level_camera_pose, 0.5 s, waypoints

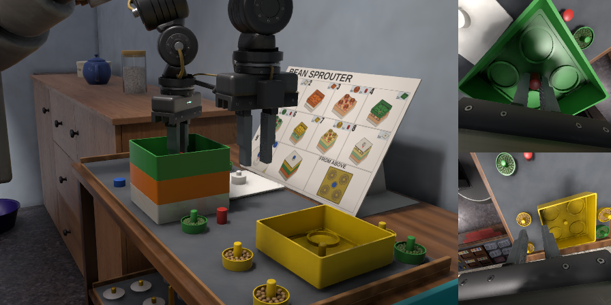R 41 170 657, 0 100 0, 88 0 48, 25. L -96 226 861, 0 100 0, -40 0 -92, 18. Camera 341, 0 24 97, 100 -1 0
R510543414500600500588500548025 L476556465500600500460500408018

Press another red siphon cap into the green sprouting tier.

L476559465500600500460500408000
